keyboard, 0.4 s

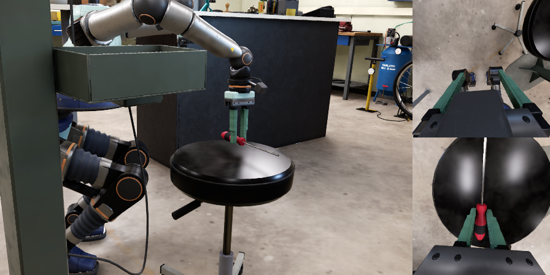R 105 332 1120, 2 100 -10, -82 -3 -56, 25. L -78 185 1450, 0 100 0, 12 0 -99, 80. Camera 932, 1 28 96, 100 -4 0

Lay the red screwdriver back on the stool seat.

R> d7 f21 w4 i1 e1 x25
